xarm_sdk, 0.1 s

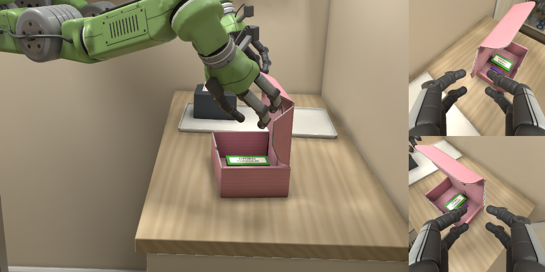R 591 -336 190, 47 45 -76, 70 -71 1, 34, tips 18 -25 147, 18 25 147, -18 24 147, -18 -24 147. L 613 -32 189, 40 -51 -77, -80 -60 -2, 36, tips 19 25 147, 18 -28 147, -18 -27 146, -18 24 147. Base. Camera 476 -1289 481, 2 94 -34, 100 -2 3
right.set_servo_cartesian([590.6, -336.3, 190.1, 178.9, -40.2, 45.5])
right.set_gripper_position(228)
right.move_thumb(18.4, -24.6, 146.8)
right.move_index(18.4, 25.2, 146.6)
right.move_middle(-18.4, 24.4, 146.8)
right.move_ring(-18.4, -24.4, 146.6)
left.set_servo_cartesian([613.1, -31.6, 188.8, -178.7, -40.0, -54.0])
left.set_gripper_position(245)
left.move_thumb(18.5, 24.7, 146.6)
left.move_index(18.4, -27.7, 146.6)
left.move_middle(-18.4, -26.8, 146.3)
left.move_ring(-18.4, 24.3, 146.5)
base.move(0.0, 0.0, 0.0)

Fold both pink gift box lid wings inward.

right.set_servo_cartesian([601.7, -338.5, 196.7, 168.6, -37.0, 66.3])
right.set_gripper_position(385)
right.move_thumb(18.4, -37.4, 146.8)
right.move_index(18.4, 36.6, 146.3)
right.move_middle(-18.4, 37.3, 146.8)
right.move_ring(-18.4, -37.2, 146.6)
left.set_servo_cartesian([624.2, -30.5, 196.2, -168.6, -37.1, -74.7])
left.set_gripper_position(400)
left.move_thumb(18.5, 37.4, 146.6)
left.move_index(18.4, -38.5, 146.6)
left.move_middle(-18.4, -36.6, 146.3)
left.move_ring(-18.4, 37.2, 146.5)
base.move(0.0, -0.1, 0.0)
